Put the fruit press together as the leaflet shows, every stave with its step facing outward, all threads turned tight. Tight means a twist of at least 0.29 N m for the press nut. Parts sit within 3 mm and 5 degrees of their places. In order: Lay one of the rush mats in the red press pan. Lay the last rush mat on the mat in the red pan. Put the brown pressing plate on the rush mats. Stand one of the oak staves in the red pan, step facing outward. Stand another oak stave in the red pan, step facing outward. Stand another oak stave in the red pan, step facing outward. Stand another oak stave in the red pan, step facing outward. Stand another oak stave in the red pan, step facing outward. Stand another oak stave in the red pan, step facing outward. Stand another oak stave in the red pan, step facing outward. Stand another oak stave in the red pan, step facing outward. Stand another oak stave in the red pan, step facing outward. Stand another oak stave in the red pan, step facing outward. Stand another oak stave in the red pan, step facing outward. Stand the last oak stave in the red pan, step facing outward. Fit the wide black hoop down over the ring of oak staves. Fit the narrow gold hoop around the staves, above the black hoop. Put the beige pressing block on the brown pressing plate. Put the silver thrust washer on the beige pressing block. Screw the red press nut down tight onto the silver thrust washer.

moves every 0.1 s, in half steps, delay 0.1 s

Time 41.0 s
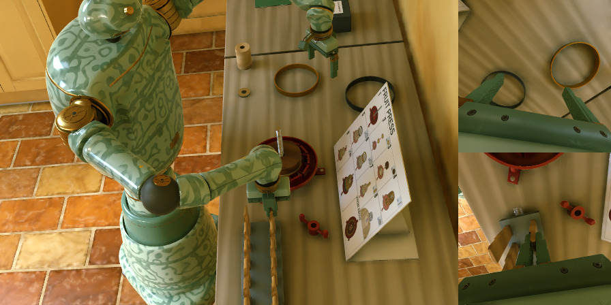C548 R484845503501600499600499499007e425768466 L532836638500600500449500586110e477758680

R497428504500504500500
R495430516500514500500
R489438537499524498500
R481450565497538499500 L500500500
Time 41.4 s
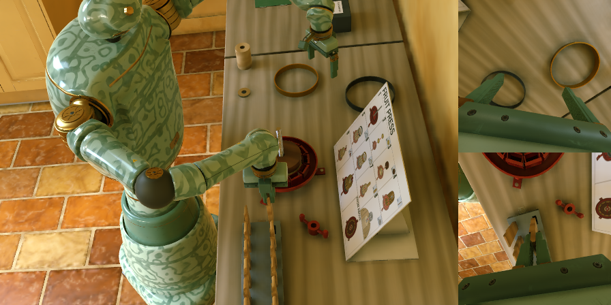C548 R483831506501600499600499492007e424761465 L532836638500600500449500586110e477758680

R474462596497552499500
R473474616496564497500
R475484626496572496500
R488488629497578495500
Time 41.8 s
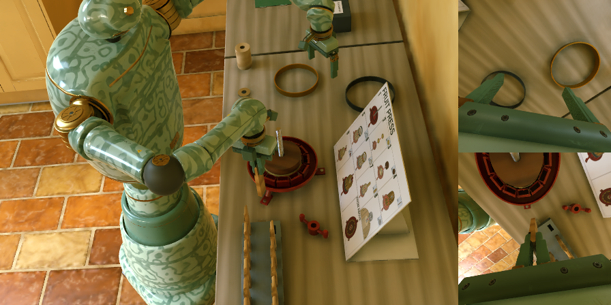C548 R477823527503600496588495453007e429757471 L532836638500600501449500586110e478758680

R505490627496580493500
R522490625498580492500
R539490624498576492500
R549494617498570492500
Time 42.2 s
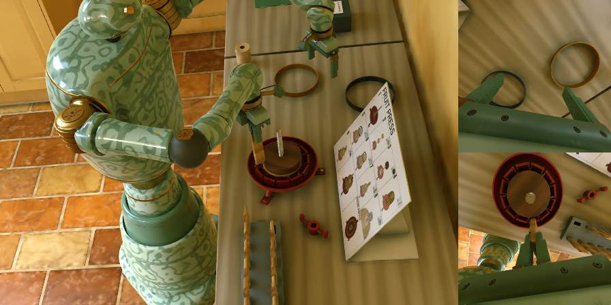C548 R478821555505600492546490412007e442759491 L532836638500600501449500586110e478758680

R553502608499562489500
R545516587500550491500
R533530557501536493500
R526538525500520496500
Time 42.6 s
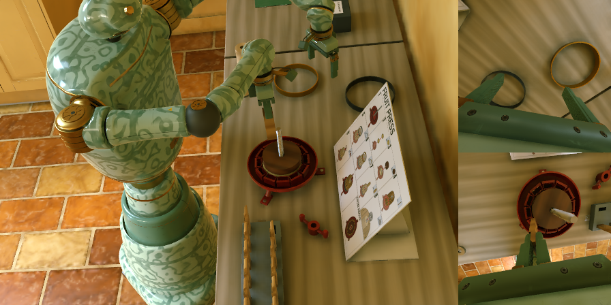C548 R488824577506599488503488401007e448763521 L532836639500600500449500586110e478758680

R527540500500508496500
R522530491
hold
R501502497500500500500
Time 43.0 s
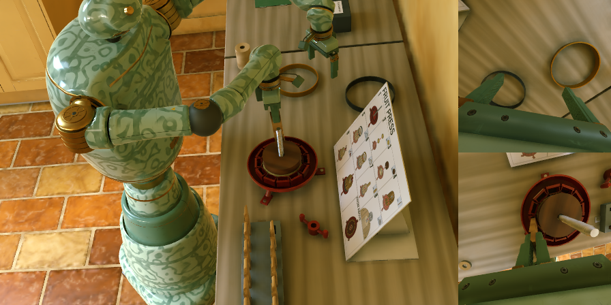C548 R493830577508599488499488401007e448767523 L532836638500600500449500586110e478758680

hold
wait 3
R499498498
hold
hold
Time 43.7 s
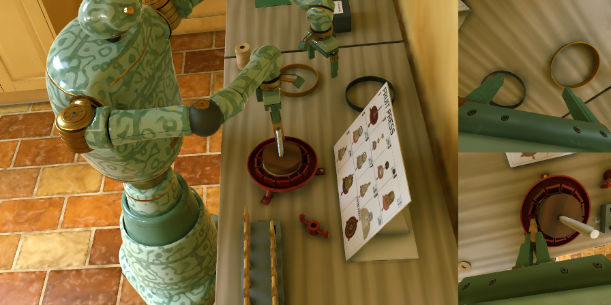C548 R493830577508599488499488401007e448767523 L532836639500600500449500586110e478758680

hold
R500500500500502500500
R502502499
R502504499
R502504499
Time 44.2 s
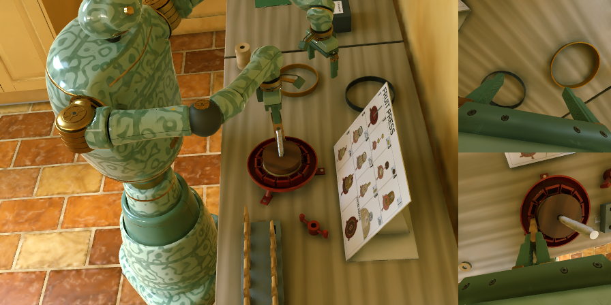C548 R493831577507599488498488401007e448768524 L532836639500600500449500586110e478758680

R498504501
R494502505
R494502505503500501500
R497502499506500504500
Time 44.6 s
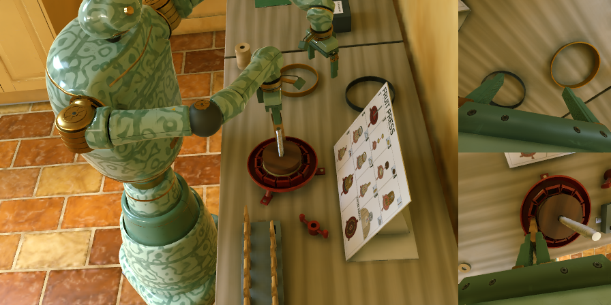C548 R493831577507599488498488401007e448768524 L532836638500600500449500586110e478758680

R499502494509500505500
R501502493512502505500
R501502493510502506500
R502504495509500505500
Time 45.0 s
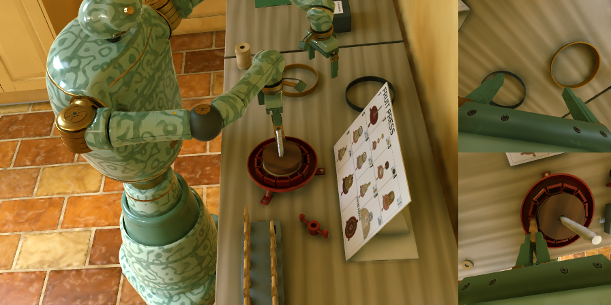C548 R493832576505600494498494400007e448770521 L532836638500600500449500586110e478758680

R501504493507500505500
R502504495506500504500
R500508496
R501510497
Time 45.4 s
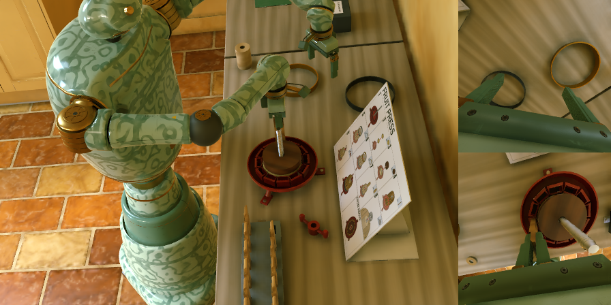C548 R494833575502600499498499400007e448772518 L532836639500600500449500586110e478758680

R500510500
R500510500e497514504
R499510498
R499510498500500500500
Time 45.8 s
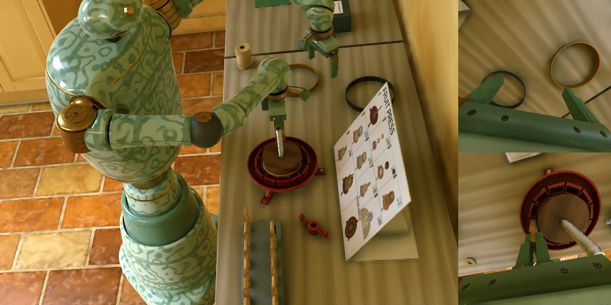C548 R494836575502600499498499400007e448774519 L532836639500600500449500586110e478758680

R499508498
hold
hold
R500500500
hold
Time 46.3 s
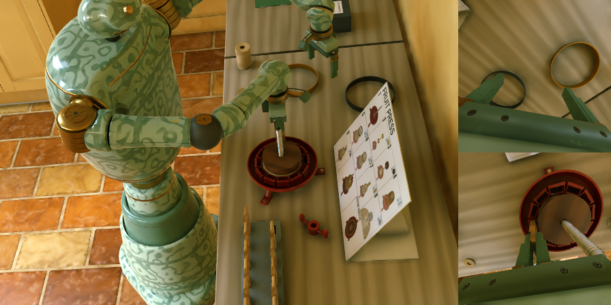C548 R494837575501600500498500400007e448775519 L532836639500600500449500586110e478758680

hold
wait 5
R500500500500500500518
hold
hold
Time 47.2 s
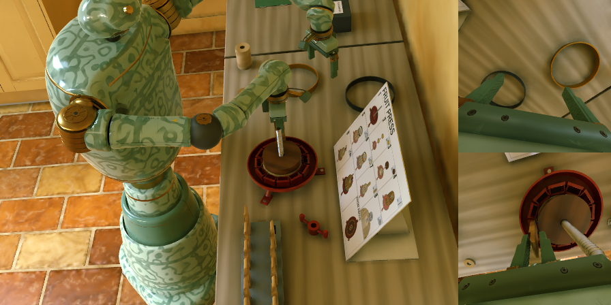C548 R494837575501600499498499400025e448775519 L532836639500600500449500586110e478758680

hold
R498498501
R497482499
R497462499
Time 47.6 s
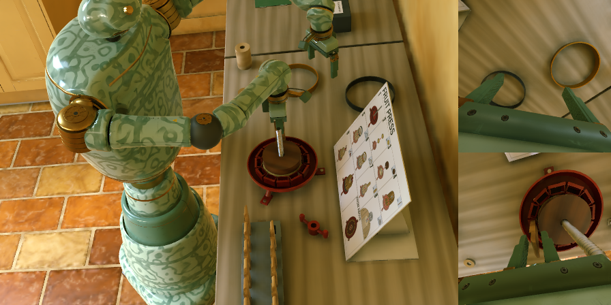C548 R494836575501600499498499400025e448774519 L532836639500600500449500586110e478758680

R496448496
R491442491
R475448477
R456460461
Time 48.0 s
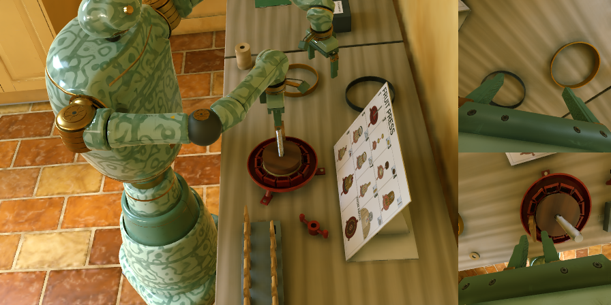C548 R493825573502600499498499400025e448768516 L532836639500600500449500586110e478758680

R438476442
R423486424
R419492413
R424496404e449506392
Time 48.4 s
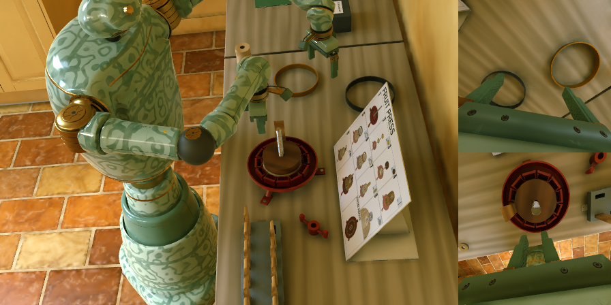C548 R479821559502600500498500400025e445765498 L532836639500600500449500586110e478758680

R437498395
R453498387
R470500381
R485502378
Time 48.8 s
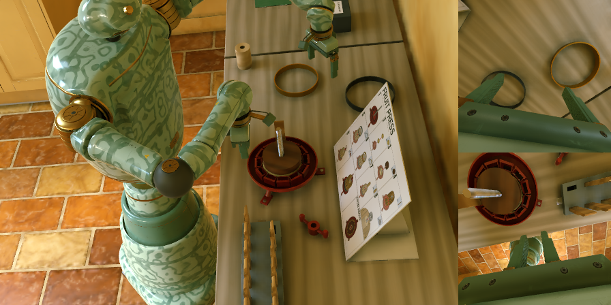C548 R468820536502600500498500400025e433765475 L532836638500600500449500586110e478758680

R493508390
R497518403
R497528430
R499534458
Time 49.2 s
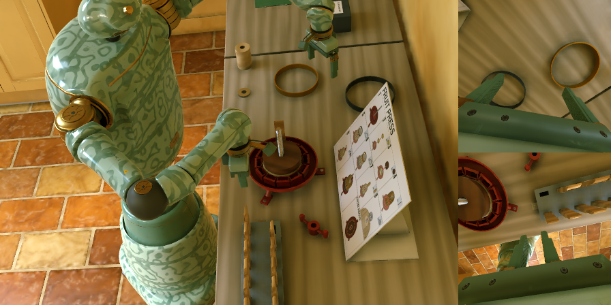C548 R468824512501600500498500400025e417765460 L532836638500600500449500586110e478758680

R499526480
R499510494
hold
hold
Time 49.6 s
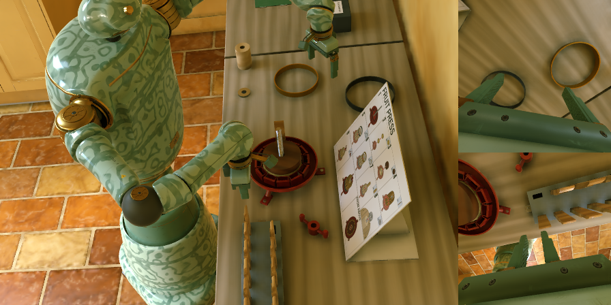C548 R468827509501600500498500400025e415767459 L532836639500600500449500586110e478758680

B500500502
B498500513
B496499530
B494498546
B493497557
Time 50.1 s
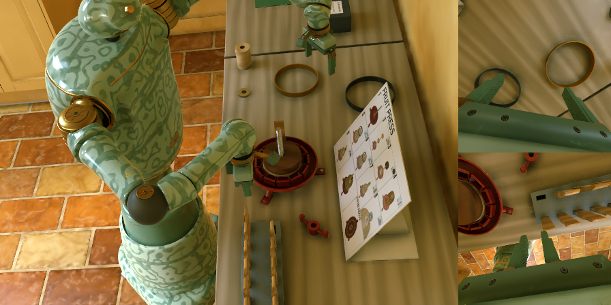C548 R470827513501600500502500400025e420767460 L529836645500600501445499584110e473758684

B492497562
B492498560
B494498552
R500500500 B495498539
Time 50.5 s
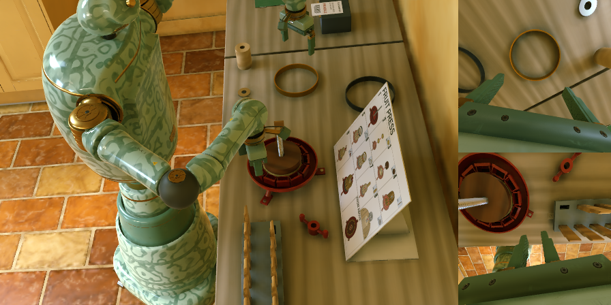C548 R478827533501600500522499402025e441767472 L510836673500600500430500571110e445758702

B497499521
hold
hold
hold
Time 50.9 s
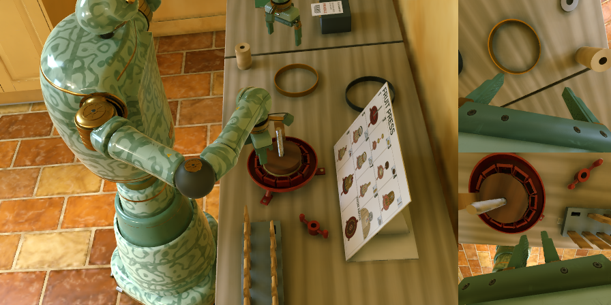C548 R480827538501600500528499404025e445767475 L503836680500600500426500567110e439758704

hold
hold
hold
R498498496500498500503
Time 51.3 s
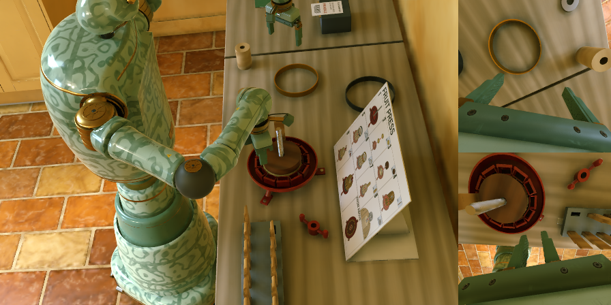C548 R480827538501600500527499404025e445767474 L504836680500600500426500567110e440758704

R492488484500484500500
R484480468500468500500
R473490442500444500500
R466506421500424500500
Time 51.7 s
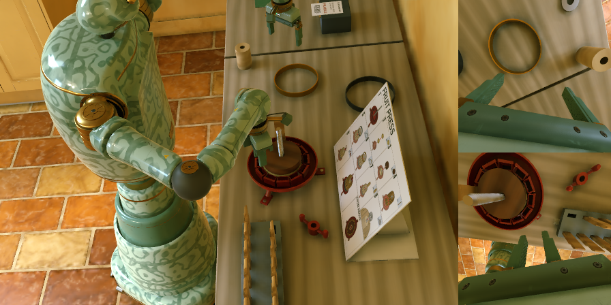C548 R478825533501600500544499410028e440764468 L504836680500600500426500567110e440758704

R464520413500410500500
R462528414500404500500
R463538416500404500500
R466544423500412500500
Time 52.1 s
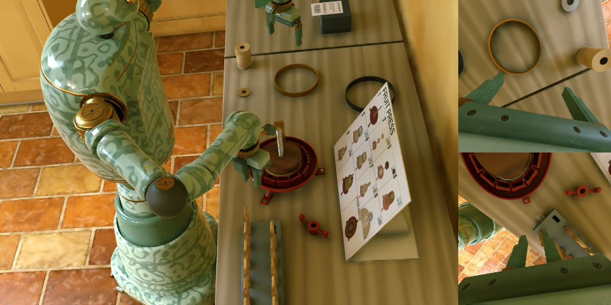C548 R471829516501600500586499449028e428763459 L504836680500600500426500567110e440758704

R475550445500436500500
R484554468500460500500
R493554486498480501500
R498550496
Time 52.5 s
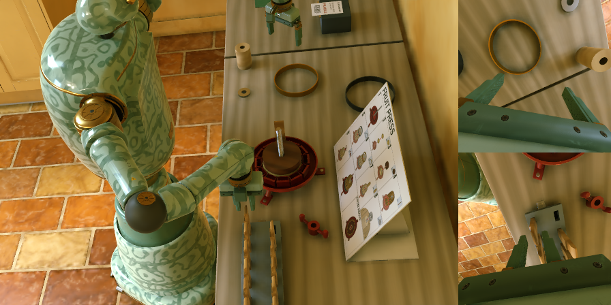C548 R466840504501600500600499497028e418765452 L504836680500600500426500567110e440758704

R500530500
R500510500
hold
hold
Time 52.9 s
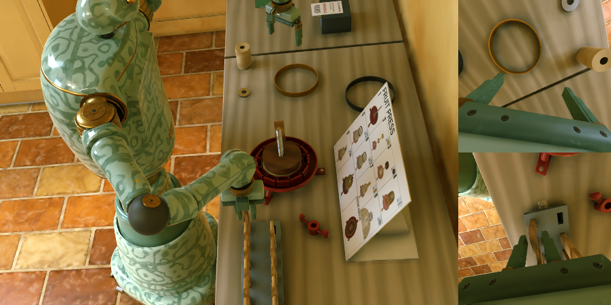C548 R466847503500600500600500499028e419768453 L504836680500600501426500567110e440758704

R499498503500500500472
hold
R500498500
hold
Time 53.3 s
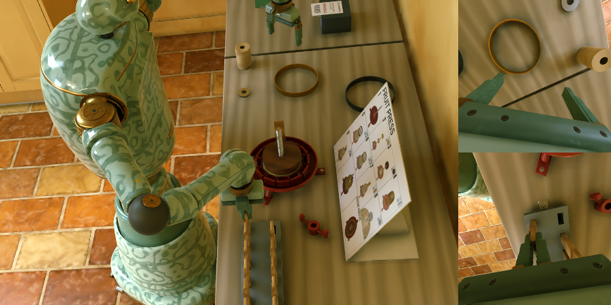C548 R466847504500600500600500499007e419768453 L504836680500600501426500567110e440758704

R499494498
R500476500
R498454501
R498440501500502500500
